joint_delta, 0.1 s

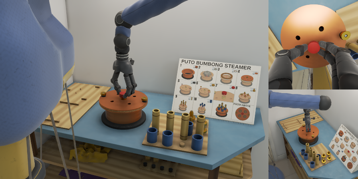R joints 89 48 -120 118 -63 -15 -78, 588 -277 147, 0 -1 -100, -58 -82 0, 32, tips 0 -28 176, 15 27 177, -15 26 178. Torso joints 907. Base. Camera -616 -450 696, 91 9 -40, 10 -100 0

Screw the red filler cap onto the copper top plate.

R487503516496491496730485t500513496i500492498m500490497 T502 B500500500
